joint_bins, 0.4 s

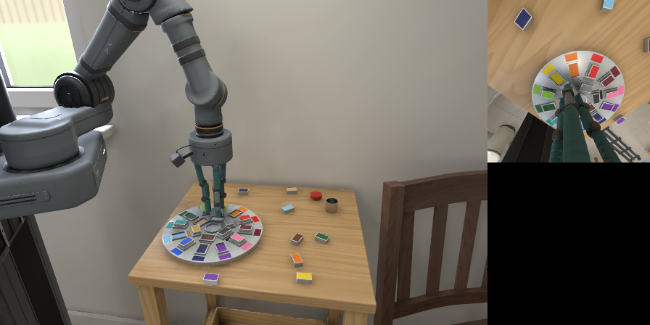R joints -59 88 36 124 -6 24 -99, 410 -14 48, -1 1 -100, 90 -44 -1, 23. Torso joints 761. Base. Camera 307 -753 500, 22 89 -41, 97 -26 -4

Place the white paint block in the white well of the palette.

127 129 131 129 129 123 131 39 128 128 128 128
